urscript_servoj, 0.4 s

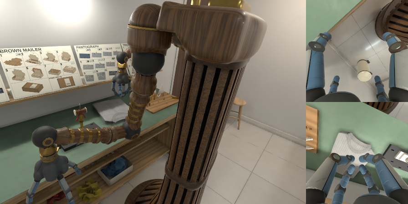R joints 38 95 -112 122 79 -71 30, 552 -120 232, 5 -4 -100, 56 83 -1, 26, tips 0 -23 179, 22 0 178, 0 22 178, -22 0 178. L joints -46 21 114 123 -20 -113 12, 305 549 68, 0 0 -100, 0 -100 0, 195, tips 0 110 179, 110 0 179, 0 -110 179, -110 0 179. Torso joints 470. Base. Camera -283 774 791, 47 -76 -45, -82 -56 10
servoj([0.6655, 1.6523, -1.9513, 2.1317, 1.3717, -1.2415, 0.5153]) # right
rq_move(221) # right
set_thumb([0.000, -0.023, 0.179]) # right
set_index([0.022, 0.000, 0.178]) # right
set_middle([0.000, 0.022, 0.178]) # right
set_ring([-0.022, 0.000, 0.178]) # right
servoj([-0.8003, 0.3596, 1.9894, 2.1552, -0.3566, -1.9780, 0.2097]) # left
rq_move(0) # left
set_thumb([0.000, 0.110, 0.179]) # left
set_index([0.110, 0.000, 0.179]) # left
set_middle([0.000, -0.110, 0.179]) # left
set_ring([-0.110, 0.000, 0.179]) # left
set_torso([0.470])
set_base([0.000, 0.000, 0.0000])

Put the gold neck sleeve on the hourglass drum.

servoj([0.8576, 1.6600, -2.0422, 2.1893, 1.2816, -1.1883, 0.5049]) # right
rq_move(219) # right
set_thumb([0.000, -0.024, 0.179]) # right
set_index([0.024, 0.000, 0.179]) # right
set_middle([0.000, 0.023, 0.179]) # right
set_ring([-0.024, 0.000, 0.179]) # right
servoj([-0.8022, 0.3609, 1.9924, 2.1531, -0.3569, -1.9738, 0.2093]) # left
set_torso([0.471])
set_base([0.000, 0.000, 0.0001])
